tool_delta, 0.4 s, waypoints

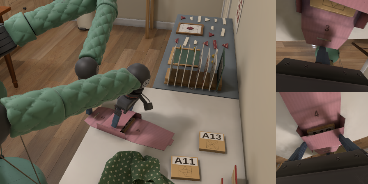R -60 721 856, -28 95 13, -47 -2 -88, 107. L -202 754 925, -6 100 4, -48 0 -88, 0. Camera 765, 0 58 82, 100 0 0

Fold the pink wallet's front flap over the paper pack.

R500501506500500499501 L502501496500500500500
